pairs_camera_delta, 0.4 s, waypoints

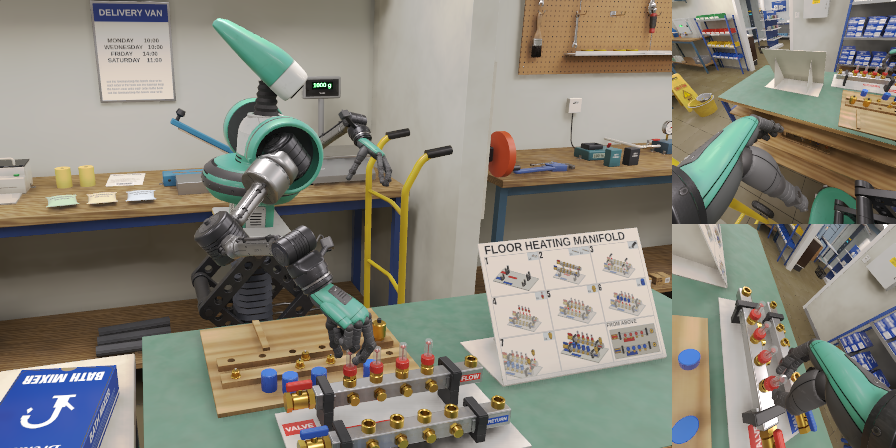R 23 235 1128, -3 95 31, 91 15 -38, 22, tips 15 28 125, 24 65 125, 7 65 125, -10 40 64, -22 39 58. L 92 -139 1898, -26 95 -19, -86 -14 50, 96, tips 15 12 123, 21 -106 124, 4 -106 125, -13 -107 122, -28 -104 102. Base. Camera 724, 1 -95 -31

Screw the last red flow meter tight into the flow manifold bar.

R: position x=+2 y=+0 z=+0 rotation rx=+1.2 ry=-42.4 rz=-14.5 grip=+1 thumb thumb_x=+0 thumb_y=+0 thumb_z=+0 index index_x=+0 index_y=+0 index_z=+0 middle middle_x=+0 middle_y=+0 middle_z=+0 ring ring_x=+0 ring_y=+0 ring_z=+2 little little_x=+0 little_y=+0 little_z=+1 | L: position x=+1 y=+0 z=+0 rotation rx=+0.0 ry=+0.0 rz=+0.0 | base forward=+0 left=+0 turn_left=+0.0
